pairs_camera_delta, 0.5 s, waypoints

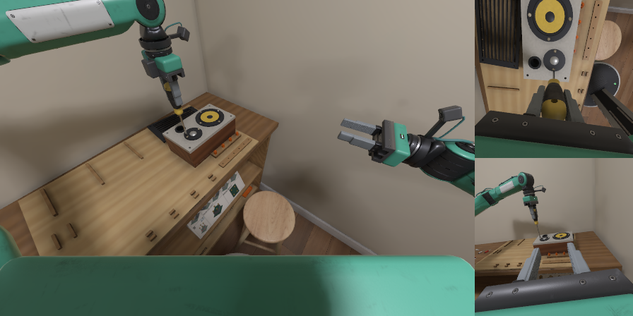R 281 -74 411, -87 -38 32, 50 -67 55, 48. L -192 -182 483, 0 64 77, 73 52 -43, 32. Base. Head 0 50. Camera 539, 0 -63 -77

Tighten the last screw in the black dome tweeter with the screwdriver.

R: position x=+0 y=+0 z=+0 rotation rx=-0.5 ry=-0.2 rz=+0.1 | L: position x=+1 y=-1 z=+1 rotation rx=-0.1 ry=-40.2 rz=-48.6 grip=-32 | base forward=+0 left=+0 turn_left=+0.0
